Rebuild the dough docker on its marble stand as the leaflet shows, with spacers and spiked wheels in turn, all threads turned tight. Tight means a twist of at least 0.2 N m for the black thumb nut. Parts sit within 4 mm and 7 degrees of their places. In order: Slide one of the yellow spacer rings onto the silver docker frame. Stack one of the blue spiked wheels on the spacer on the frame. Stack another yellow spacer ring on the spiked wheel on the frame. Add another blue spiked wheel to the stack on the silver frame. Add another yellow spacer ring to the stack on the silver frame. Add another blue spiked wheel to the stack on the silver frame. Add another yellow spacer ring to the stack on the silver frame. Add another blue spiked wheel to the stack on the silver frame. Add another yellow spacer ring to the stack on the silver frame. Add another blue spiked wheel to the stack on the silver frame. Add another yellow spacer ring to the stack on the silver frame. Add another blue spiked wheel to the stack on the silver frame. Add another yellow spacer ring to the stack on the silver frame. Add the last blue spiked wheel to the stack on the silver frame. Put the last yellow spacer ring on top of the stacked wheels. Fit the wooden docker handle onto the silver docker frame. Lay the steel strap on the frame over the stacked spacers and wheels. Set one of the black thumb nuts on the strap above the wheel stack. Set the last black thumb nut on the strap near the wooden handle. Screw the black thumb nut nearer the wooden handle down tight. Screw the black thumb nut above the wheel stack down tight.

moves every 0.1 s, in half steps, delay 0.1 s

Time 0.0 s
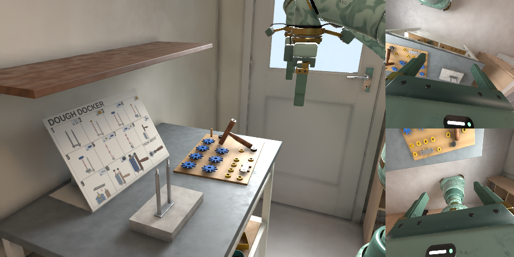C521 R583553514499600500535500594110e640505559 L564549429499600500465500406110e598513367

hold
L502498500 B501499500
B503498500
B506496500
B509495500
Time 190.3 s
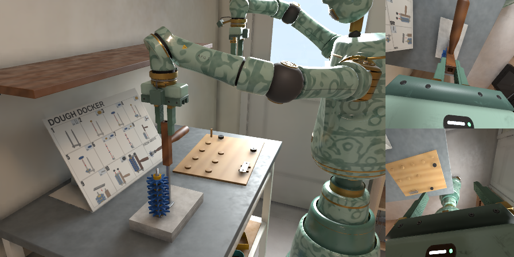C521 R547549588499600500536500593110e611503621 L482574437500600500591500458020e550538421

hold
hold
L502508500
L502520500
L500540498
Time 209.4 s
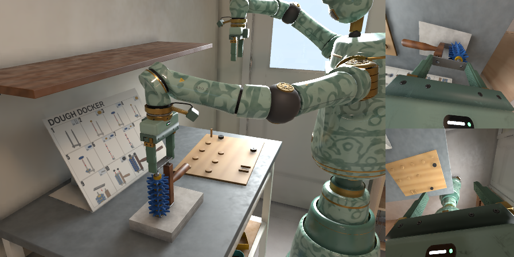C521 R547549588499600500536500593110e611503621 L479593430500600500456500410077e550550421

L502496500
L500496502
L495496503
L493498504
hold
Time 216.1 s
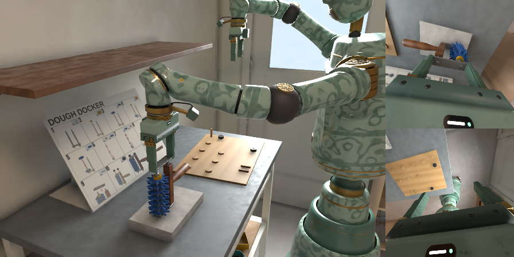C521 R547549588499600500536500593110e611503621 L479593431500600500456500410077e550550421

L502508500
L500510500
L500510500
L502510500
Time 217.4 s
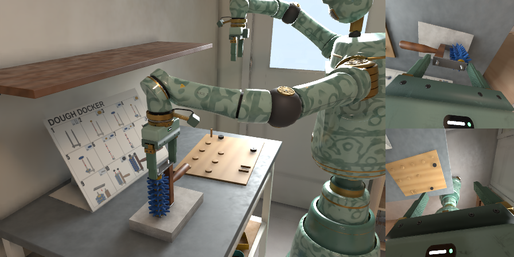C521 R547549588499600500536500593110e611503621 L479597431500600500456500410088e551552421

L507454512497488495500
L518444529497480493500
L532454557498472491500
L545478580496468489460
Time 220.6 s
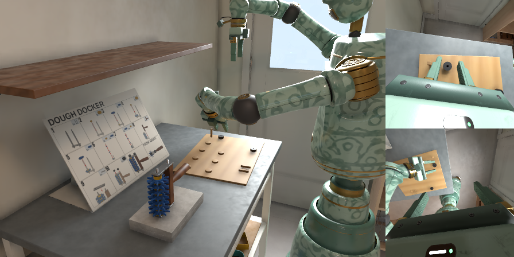C521 R547549588499600500536500593110e611503621 L532624572533577555586499449038e542572475

hold
hold
L500500500
hold
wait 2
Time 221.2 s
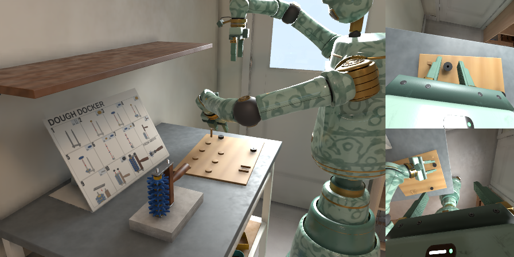C521 R547549588499600500536500593110e611503621 L532624572533576555586500449038e542572474

L502506500
L500516500
L500528500
L500532500
L500528500
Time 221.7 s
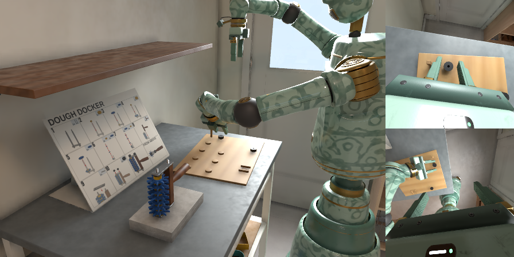C521 R547549588499600500536500593110e611503621 L532628572533576555586500449038e543575476

L500520500
hold
hold
hold
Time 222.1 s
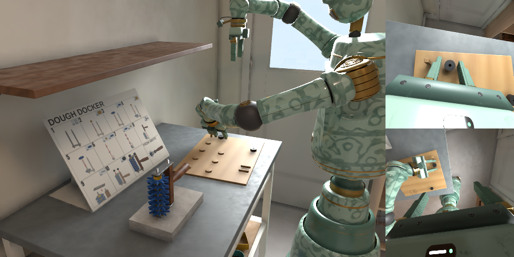C521 R547549588499600500536500593110e611503621 L532632572533576555586500449038e544576476

L500500498500500502478
hold
L500498500500500500500
hold
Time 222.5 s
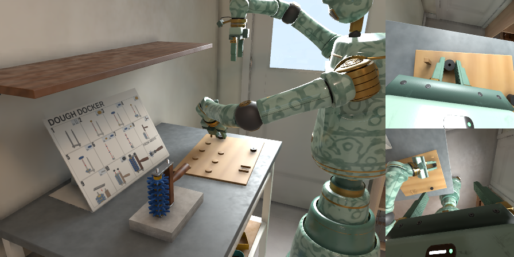C521 R547549588499600500536500593110e611503621 L532632572533577555586500449024e544576476

hold
hold
L500490498500496500500
L498476491500490500500
L490462471500484500500
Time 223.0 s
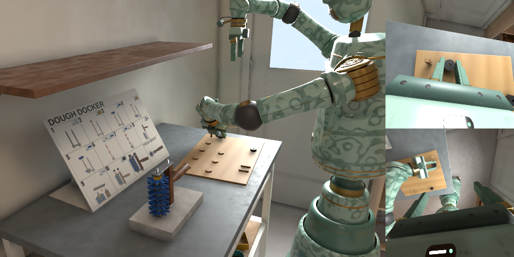C521 R547549588499600500536500593110e611503621 L532629571531577556588500452024e543575474

L480456444500480500500
L470454419500478500500
L465458405500480498500
L463460401500480498500
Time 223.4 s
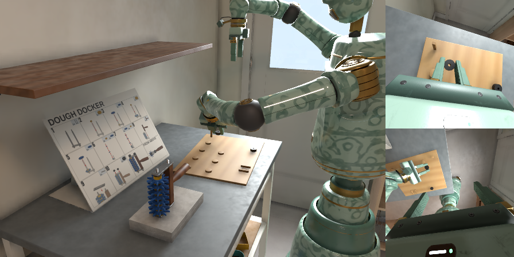C521 R547549588499600500536500593110e611503621 L526621556522577560594500465024e541569456

L464462399500480500500
L464462399500480500500
L462464397500482498500
L460464396500482498500
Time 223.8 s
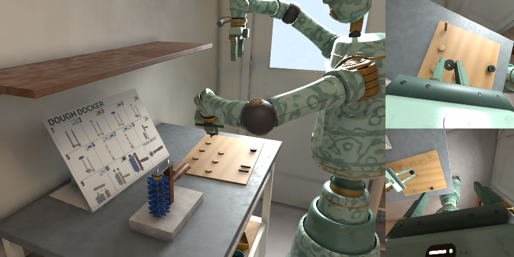C521 R547549588499600500536500593110e611503621 L517612533512576563598500481024e544564436

L460464398500482500500
L460466398498484500500
L460466396498486500500
L460466396500486500500
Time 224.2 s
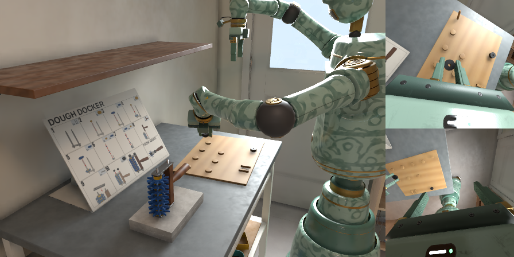C521 R547549588499600500536500593110e611503621 L508605512504577564600500493024e551559422

L460468396500486500500
L460470396500486498500
L460470396500486498500
L460470398500486500500
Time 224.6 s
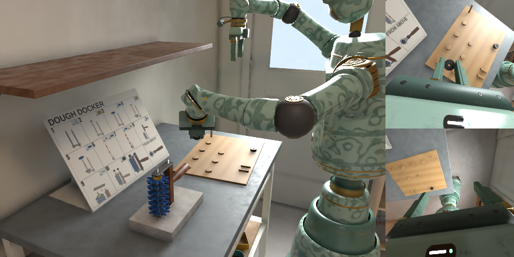C521 R547549588499600500536500593110e611503621 L499599490498576565600500503024e558555412

L462470399500484500500
L462472397500480500500
L461472394498478500500
L459474394498476500500
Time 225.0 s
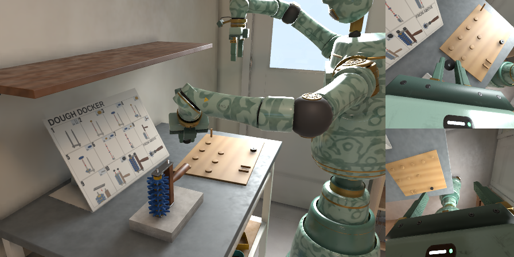C521 R547549588499600500536500593110e611503621 L492594471491576564599500515024e564552406

L459474394500474502500
L461476394500470502500
L461476392498468500500
L461478392498466500500
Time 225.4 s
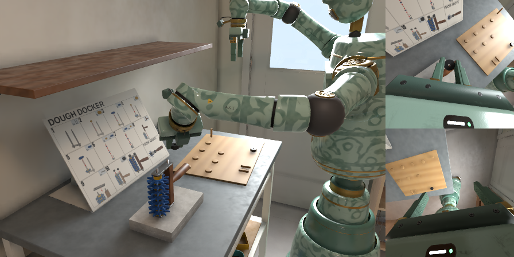C521 R547549588499600500536500593110e611503621 L483589449478576560594500535024e567550403

L461482394500464500500
L465490404500466502500
L471500421500470502500
L480514452498478501500
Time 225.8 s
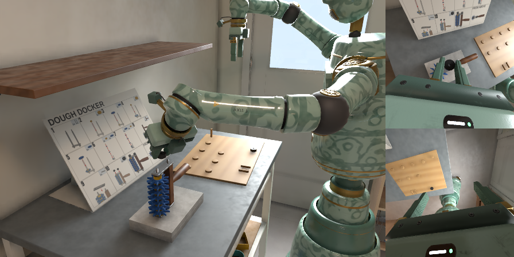C521 R547549588499600500536500593110e611503621 L476587429464576554583500556024e568549402

L490520479498486500500
L499516496
hold
hold
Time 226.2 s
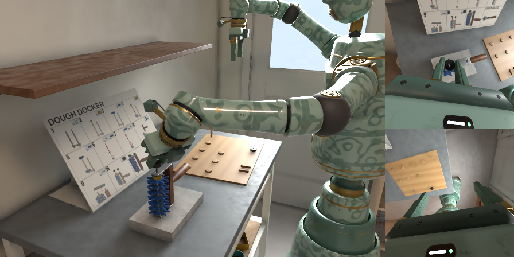C521 R547549588499600500536500593110e611503621 L475590426461577551579500561024e569550401

L502498500500498500500
hold
hold
hold
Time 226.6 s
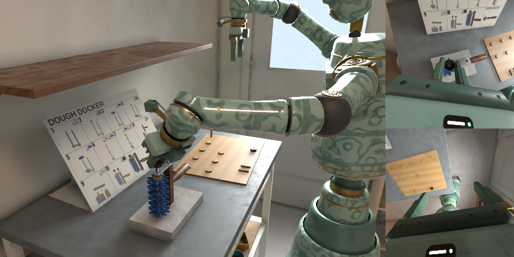C521 R547549588499600500536500593110e611503621 L475590426461577551579500562024e569550401

L500500500
L500500502
L500500502
L500502502
L500504500
L502504500
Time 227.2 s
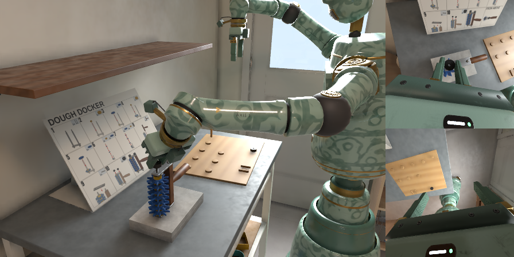C521 R547549588499600500536500593110e611503621 L474590426461577551579500562024e569550401

L502502500
L502504500
L500506500
L500506500
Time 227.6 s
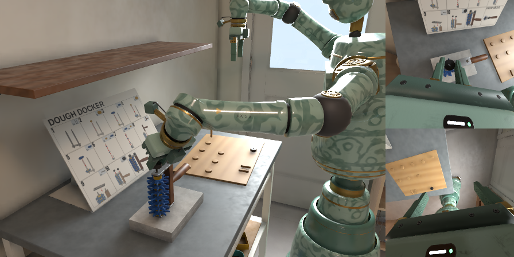C521 R547549588499600500536500593110e611503621 L475591426460577551579500562024e569550401

L500506500500500500490
L502502500
L502502500
hold
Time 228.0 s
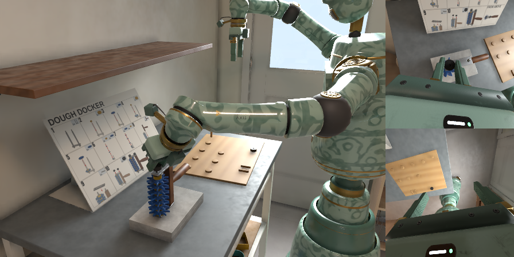C521 R547549588499600500536500593110e611503621 L475592426460577550579500562024e569550401

L500502502
hold
L502500500500500502514
hold
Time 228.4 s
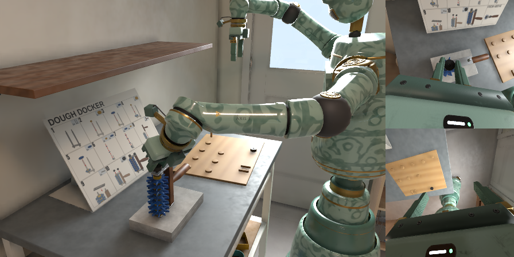C521 R547549588499600500536500593110e611503621 L475592426460577551579500562026e569550401

hold
L500500500
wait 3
L502488500500504500500
L505476503500508500500
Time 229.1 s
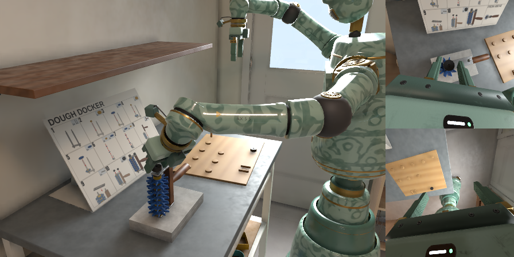C521 R547549588499600500536500593110e611503621 L475592426461577551579500561038e569550401

L518466521500516500500
L535464543500524500500
L552476566500528498500
L565494581500530498500
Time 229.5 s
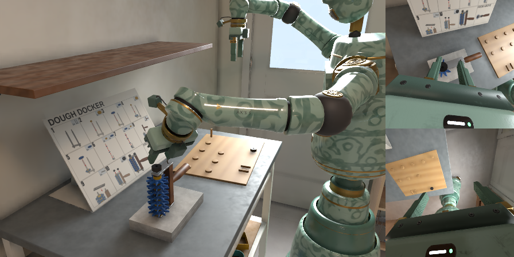C521 R547549588499600500536500593110e611503621 L479586432467577555586501551038e571549400

L573508591500530498500
L575514591502530500500
L573516591502530500500
L571518591502530499500
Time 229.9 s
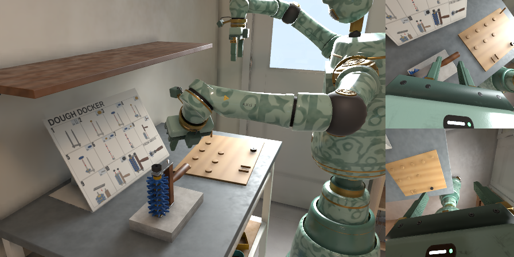C521 R547549588499600500536500593110e611503621 L494588450479577561595501532038e576548397

L571522592500532498500
L570526594500532498500
L568528594500532498500
L567530592502532499500e476506513
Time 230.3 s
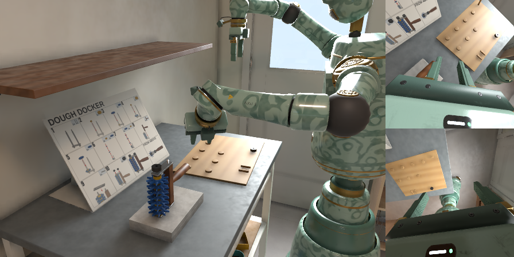C521 R547549588499600500536500593110e611503621 L508593469493577563599500511038e575549398

L565530589502534500500
L562530588500534500500
L564534589500532498500
L564534589500532500500
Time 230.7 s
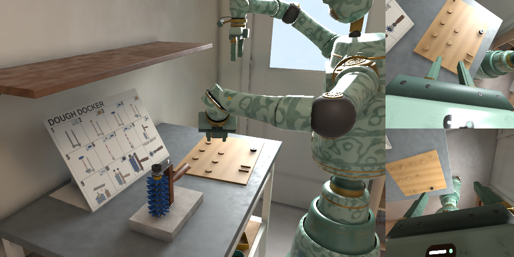C521 R547549588499600500536500593110e611503621 L522599488508577563599500487038e568552402

L564534587500532500500
L564534587500530500500
L564534585502528500500
L567534583502528500500
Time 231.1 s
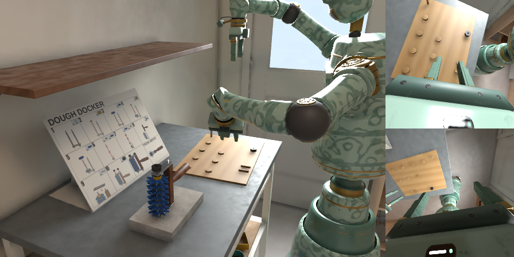C521 R547549588499600500536500593110e611503621 L537608508524577560593500463038e559558412

L569532582500526500500
L569532582500524500500
L567534581500524500500e461528571
L568536577500524500500e464528574
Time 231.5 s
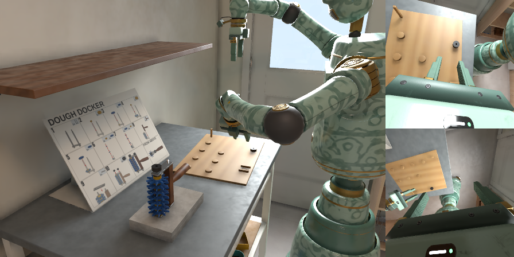C521 R547549588499600500536500593110e611503621 L551615526534577554584500446038e550565425

L560534569500522500500
L550534557500520500500
L531528534500516500500
L515522514502512500500
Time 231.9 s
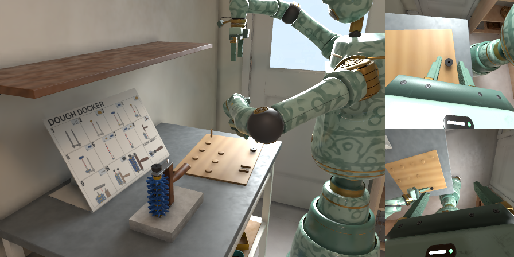C521 R547549588499600500536500593110e611503621 L561621537542577549576500435038e545570439

hold
L502504500500502500500
L500500500
hold
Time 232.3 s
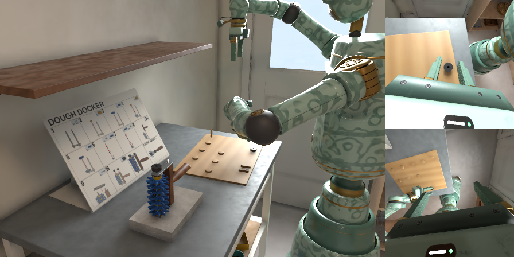C521 R547549588499600500536500593110e611503621 L562624538544577547573500432038e545572440

hold
hold
L500506498
L502516499
L502528499
